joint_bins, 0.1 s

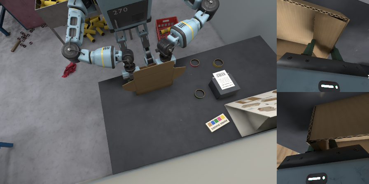R joints 92 27 -95 104 44 -82 81, 509 -103 821, 41 -8 -91, -1 100 -10, 31. L joints 98 31 -92 101 65 -78 73, 511 117 856, 20 -3 -98, -2 100 -4, 50. Torso joints 443. Base. Camera 985 -79 1692, -43 -1 -90, 25 96 -12

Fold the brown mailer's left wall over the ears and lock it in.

128 128 128 128 128 128 128 71 126 130 125 134 114 129 135 95 128 128 128 128
